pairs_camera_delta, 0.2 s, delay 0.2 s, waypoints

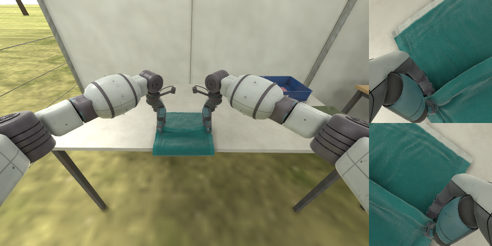R 120 30 780, -1 100 9, 0 -9 100, 0, tips 22 49 152, 29 68 154, 6 65 152. L -125 31 781, 0 100 9, 0 9 -100, 0, tips 22 -49 153, 30 -68 153, 6 -67 152. Base. Head 0 39. Camera 554, 0 -78 -63

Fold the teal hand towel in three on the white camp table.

R: position x=+0 y=+0 z=+3 rotation rx=+0.2 ry=+0.0 rz=+0.0 thumb thumb_x=+3 thumb_y=+21 thumb_z=-8 index index_x=+0 index_y=-12 index_z=-5 middle middle_x=+1 middle_y=-3 middle_z=-1 | L: rotation rx=+0.1 ry=+0.0 rz=+0.0 thumb thumb_x=+2 thumb_y=-22 thumb_z=-9 index index_x=+0 index_y=+14 index_z=-5 middle middle_x=+0 middle_y=+1 middle_z=-1 | base forward=+0 left=+0 turn_left=+0.0
